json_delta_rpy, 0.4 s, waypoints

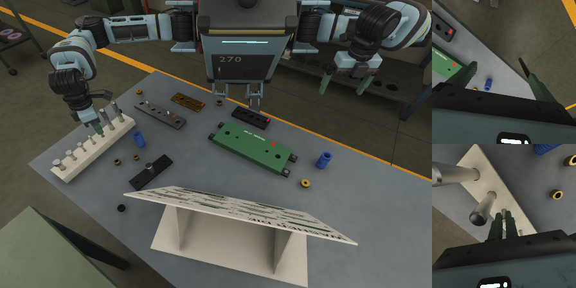R 471 -525 66, 0 -1 -100, 80 60 0, 8. L 386 308 192, 1 0 -100, 0 100 0, 110. Base. Camera 974 -64 650, -61 -4 -79, -5 100 -2

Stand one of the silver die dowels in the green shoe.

{"right": {"position": {"x": -0.5, "y": 15.3, "z": 53.1}, "rotation": {"roll": 0.3, "pitch": -0.1, "yaw": 0.3}, "grip": 0.00}, "left": {"position": {"x": -0.1, "y": 0.1, "z": 0.0}, "rotation": {"roll": -0.1, "pitch": 0.6, "yaw": 0.0}}, "base": {"forward": -0.4, "left": 0.0, "turn_left": 0.0}}
